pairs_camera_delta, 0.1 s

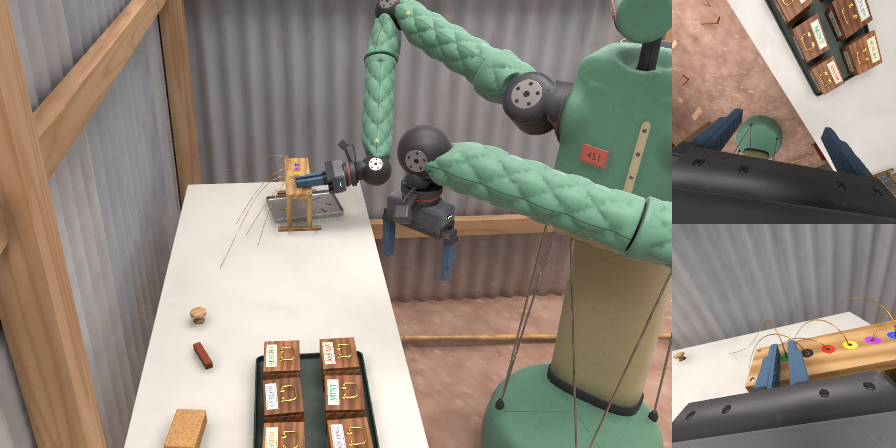R -97 -115 1878, -99 16 0, -8 -49 87, 12. L 143 64 1218, 0 87 49, -76 -31 56, 110. Camera 1740, 0 -87 -49

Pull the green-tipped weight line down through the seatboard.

R: position x=-14 y=-9 z=-7 | L: position x=+0 y=+0 z=+0 rotation rx=+0.0 ry=-0.1 rz=+0.1
